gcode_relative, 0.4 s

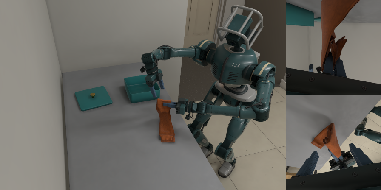R 575 -154 219, -9 34 -94, -97 -24 1, 81. L 572 -98 155, 47 -88 -8, 88 46 15, 4. Base. Camera 1512 687 1131, -56 -58 -60, -72 69 0

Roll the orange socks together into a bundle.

T2 G91 G1 X0.5 Y1.0 Z-0.5 A-24.3 B41.5 C-2.5 S0.0
